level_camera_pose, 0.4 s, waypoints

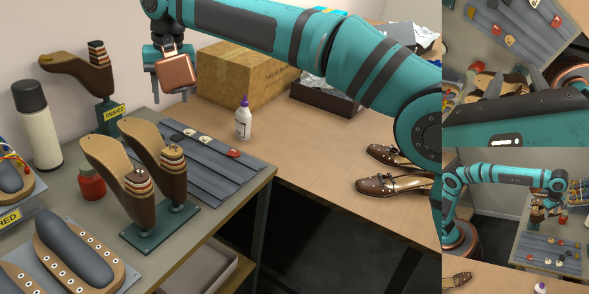R -107 380 746, 0 100 0, 99 0 16, 54. Base. Camera 622, 2 57 82, 100 -3 0
R473595437500600500599500516054 B500500500

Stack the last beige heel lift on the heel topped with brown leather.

R469638446500600500577500564054
